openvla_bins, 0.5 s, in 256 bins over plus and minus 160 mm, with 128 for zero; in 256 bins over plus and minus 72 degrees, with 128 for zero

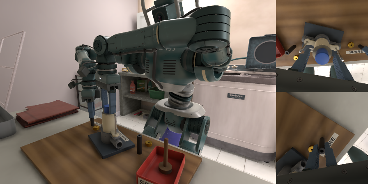R -209 100 682, 0 97 22, -8 -22 97, 15. L -105 55 533, 0 97 23, -55 -19 81, 58. Base. Camera 1125, 0 -97 -23

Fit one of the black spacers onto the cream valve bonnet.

155 75 82 128 105 123 1 169 114 97 128 128 128 58 128 128 128
